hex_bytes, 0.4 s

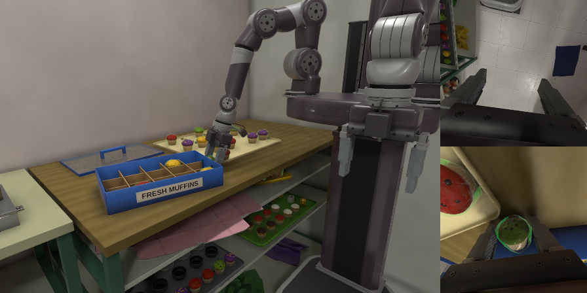R -34 330 916, -28 96 -6, 48 9 -87, 63. L 269 185 436, 0 100 0, 72 0 -69, 94. Base. Camera 358, 0 28 96, 100 2 0

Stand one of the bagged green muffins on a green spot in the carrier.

80380C7FF8008008005D98058037FE800800800000800800800
